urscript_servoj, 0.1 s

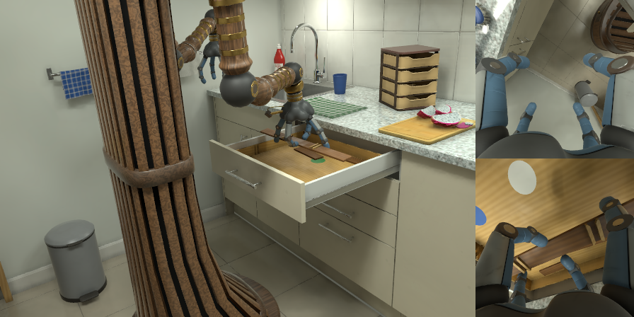R joints -91 1 61 91 -4 -86 13, 509 -1 872, 11 0 -99, 95 29 11, 43, tips 0 -32 162, 116 -1 177, 0 31 162, -116 0 177. L joints 68 17 -34 101 11 -115 49, 497 598 1070, 0 0 -100, -18 -98 0, 142, tips 0 85 179, 77 0 179, 0 -77 179, -77 0 179. Torso joints 653. Base. Camera -485 -1205 1413, 47 81 -35, 85 -53 -8
servoj([-1.5846, 0.0224, 1.0616, 1.5875, -0.0756, -1.4974, 0.2264]) # right
rq_move(199) # right
set_thumb([0.000, -0.032, 0.162]) # right
set_index([0.116, -0.001, 0.177]) # right
set_middle([0.000, 0.031, 0.162]) # right
set_ring([-0.116, 0.000, 0.177]) # right
servoj([1.1946, 0.3045, -0.5943, 1.7660, 0.1855, -2.0121, 0.8486]) # left
rq_move(70) # left
set_thumb([0.000, 0.085, 0.179]) # left
set_index([0.077, 0.000, 0.179]) # left
set_middle([0.000, -0.077, 0.179]) # left
set_ring([-0.077, 0.000, 0.179]) # left
set_torso([0.653])
set_base([0.000, 0.000, 0.0000])

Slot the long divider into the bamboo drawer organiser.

servoj([-1.6256, -0.0474, 1.0220, 1.6328, -0.0593, -1.4530, 0.3117]) # right
rq_move(219) # right
set_thumb([0.000, -0.028, 0.160]) # right
set_index([0.115, 0.000, 0.177]) # right
set_middle([0.003, 0.025, 0.159]) # right
set_ring([-0.115, 0.000, 0.177]) # right
servoj([1.2522, 0.3088, -0.7245, 1.7897, 0.2218, -2.0139, 0.8334]) # left
rq_move(94) # left
set_thumb([0.000, 0.076, 0.179]) # left
set_index([0.065, 0.000, 0.179]) # left
set_middle([0.000, -0.065, 0.179]) # left
set_ring([-0.065, 0.000, 0.179]) # left
set_base([0.000, 0.000, 0.0003])
